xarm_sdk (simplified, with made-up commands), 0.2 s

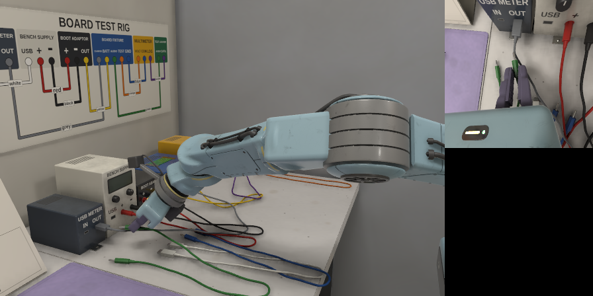R 744 222 59, 67 22 -71, 31 -95 1, 8. Base. Camera 279 797 393, 42 -88 -24, -90 -43 0
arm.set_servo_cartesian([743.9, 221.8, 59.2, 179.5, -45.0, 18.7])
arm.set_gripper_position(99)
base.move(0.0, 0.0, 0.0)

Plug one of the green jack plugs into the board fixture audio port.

arm.set_servo_cartesian([744.9, 182.8, 75.2, 179.5, -45.0, 16.7])
arm.set_gripper_position(0)
base.move(0.0, 0.1, 0.0)
